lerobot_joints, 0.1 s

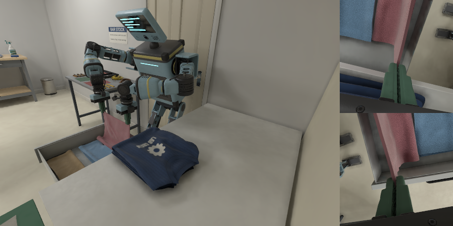R joints 130 22 -126 96 -73 55 -23, 503 -100 890, 1 10 -100, 100 -5 0, 3. L joints 108 34 -93 97 -95 82 -29, 506 147 894, -1 -3 -100, -100 4 0, 2. Torso joints 435. Base. Camera 1044 809 1353, -75 -51 -43, -58 81 4
{"right_j1.pos": 130.1, "right_j2.pos": 22.1, "right_j3.pos": -125.7, "right_j4.pos": 96.4, "right_j5.pos": -73.4, "right_j6.pos": 54.9, "right_j7.pos": -23.1, "right_grip.pos": 2, "left_j1.pos": 107.6, "left_j2.pos": 34.2, "left_j3.pos": -93.5, "left_j4.pos": 97.4, "left_j5.pos": -94.6, "left_j6.pos": 82.4, "left_j7.pos": -28.9, "left_grip.pos": 1, "t1.pos": 434.8, "forward.pos": 0.0, "left.pos": 0.0, "turn_left.pos": 0.0}

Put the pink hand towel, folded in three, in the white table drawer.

{"right_j1.pos": 129.5, "right_j2.pos": 22.0, "right_j3.pos": -127.6, "right_j4.pos": 100.2, "right_j5.pos": -76.9, "right_j6.pos": 52.3, "right_j7.pos": -18.6, "right_grip.pos": 2, "left_j1.pos": 105.7, "left_j2.pos": 35.7, "left_j3.pos": -94.6, "left_j4.pos": 101.4, "left_j5.pos": -96.9, "left_j6.pos": 80.9, "left_j7.pos": -26.0, "left_grip.pos": 0, "t1.pos": 434.8, "forward.pos": 0.2, "left.pos": 0.0, "turn_left.pos": 0.0}
